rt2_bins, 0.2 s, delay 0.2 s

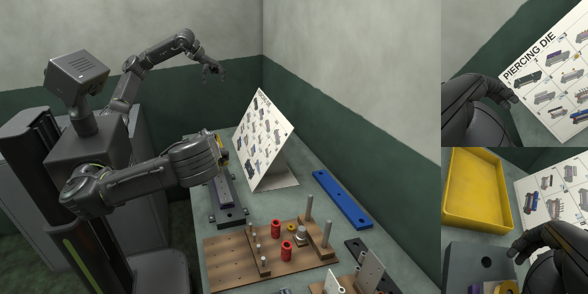R 445 67 69, 0 0 -100, 59 81 0, 48, tips 0 4 103, 20 65 105, 5 65 105, -9 34 56, -18 33 50. L 500 328 335, 0 0 -100, -100 0 0, 65, tips 13 0 104, 20 -78 105, 5 -78 105, -8 -34 56, -18 -33 50. Base. Camera 357 -743 680, 11 83 -54, 98 -19 -9

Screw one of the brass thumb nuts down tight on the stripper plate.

0 135 119 128 128 128 133 119 131 133 128 128 128 128 128 128 128 128 128 128 128 128 128 128 128 128 128 128 128 49 128 128 128 128 128 128 128 128 128 128 128 128 128 128 128 128 128 128
